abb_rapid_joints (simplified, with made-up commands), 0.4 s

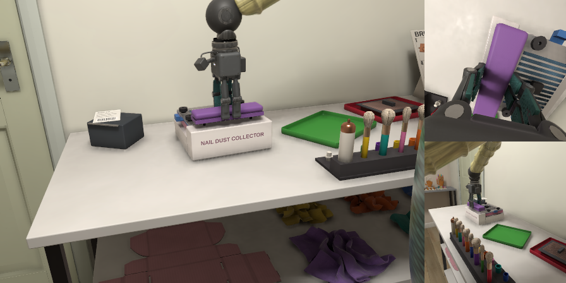R joints 123 18 54 100 -60 -63 -11, 718 30 120, 0 0 -100, 97 -23 0, 50. Torso joints 532. Base. Camera -53 512 387, 81 -46 -37, -50 -86 -4
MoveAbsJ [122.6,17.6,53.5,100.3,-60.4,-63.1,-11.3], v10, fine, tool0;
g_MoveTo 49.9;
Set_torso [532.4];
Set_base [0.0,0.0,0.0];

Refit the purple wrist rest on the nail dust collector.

MoveAbsJ [122.2,17.2,53.2,100.1,-60.5,-62.5,-10.7], v20, fine, tool0;
g_MoveTo 45.5;
